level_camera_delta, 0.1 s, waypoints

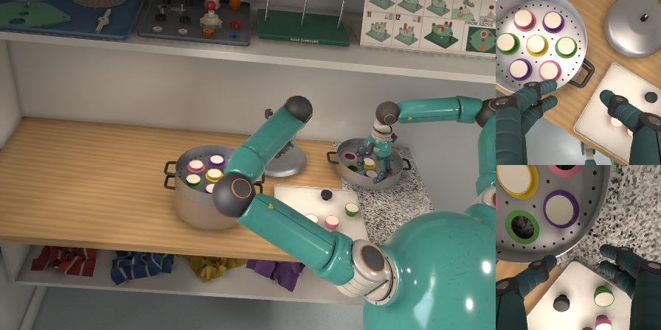R 505 1013 1321, 1 100 1, 64 0 -77, 53, tips 0 -36 145, 12 34 147, -12 35 146. L 139 858 1154, -20 91 37, 88 0 48, 53, tips 0 36 145, 12 -34 146, -12 -34 147. Base. Camera 1097, 6 61 79, 100 -10 0

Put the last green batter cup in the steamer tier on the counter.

R464509444499476499499t500500500i500500500m500500500 L500499499500499499501t500500500i500500500m500500500 B500500500
